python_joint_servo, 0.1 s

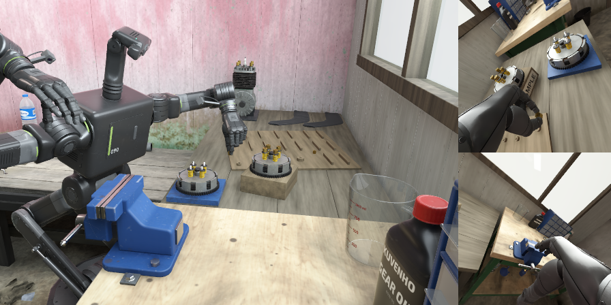R joints 164 90 -76 126 -80 103 -144, 329 -376 303, 35 0 -94, 94 1 35, 96, tips 15 -12 123, 21 106 124, 4 106 125, -13 107 122, -28 104 102. L joints 100 76 -66 132 90 -70 20, 426 226 74, 0 0 -100, -79 62 0, 1, tips 15 -34 124, 17 -57 126, 7 -44 65, -10 -41 58, -21 -40 52. Torso joints 125. Base. Camera 1056 -906 541, -46 82 -34, 87 50 2
right.servo_j([2.855, 1.578, -1.320, 2.197, -1.404, 1.793, -2.510])
right.gripper.move(0.096)
right.move_thumb(0.015, -0.012, 0.123)
right.move_index(0.021, 0.106, 0.124)
right.move_middle(0.004, 0.106, 0.125)
right.move_ring(-0.013, 0.107, 0.122)
right.move_little(-0.028, 0.104, 0.102)
left.servo_j([1.754, 1.332, -1.157, 2.311, 1.573, -1.222, 0.349])
left.gripper.move(0.001)
left.move_thumb(0.015, -0.034, 0.124)
left.move_index(0.017, -0.057, 0.126)
left.move_middle(0.007, -0.044, 0.065)
left.move_ring(-0.010, -0.041, 0.058)
left.move_little(-0.021, -0.040, 0.052)
torso.move(0.125)
base.move(0.000, 0.000, 0.000)

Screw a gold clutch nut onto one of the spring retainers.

left.servo_j([1.838, 1.124, -1.163, 2.360, 1.456, -1.364, 0.710])
left.gripper.move(0.000)
left.move_thumb(0.016, -0.046, 0.121)
left.move_index(0.018, -0.046, 0.122)
left.move_middle(0.007, -0.044, 0.063)
left.move_ring(-0.010, -0.041, 0.057)
left.move_little(-0.021, -0.041, 0.052)
